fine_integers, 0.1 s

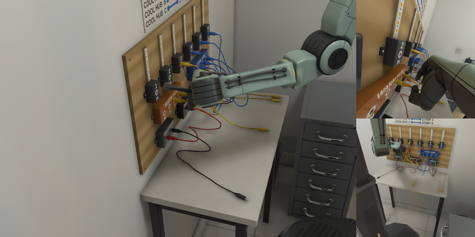R 480 296 204, 50 -17 -85, 36 -85 38, 9, tips 22 37 129, 23 76 131, 8 53 85, -14 50 75. Base. Camera -223 1052 780, 61 -59 -53, -72 -69 -6
48029,29640,20438,26895,6589,6621,863,2176,3676,12872,2348,7596,13063,809,5301,8474,-1355,5011,7528,0,0,0

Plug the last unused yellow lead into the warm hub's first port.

46031,26755,20346,27247,7910,5618,784,2111,3653,12852,2363,7584,13043,809,5201,8874,-1355,4811,7928,7,0,2
